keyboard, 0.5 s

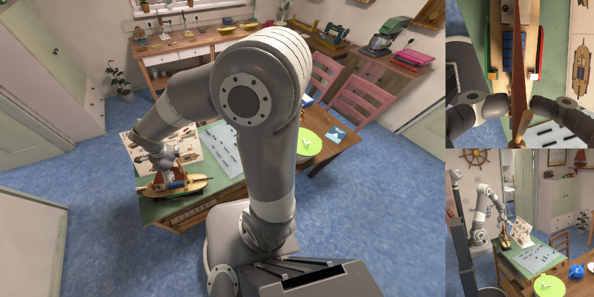R -238 627 319, -1 100 6, -17 -6 98, 20, tips 0 -23 157, 30 125 157, 0 21 160, -30 121 160. Camera 872, 0 82 58, 100 0 0

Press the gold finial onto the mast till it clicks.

> a1 r58 thumb 0 -2 0 middle 0 1 0
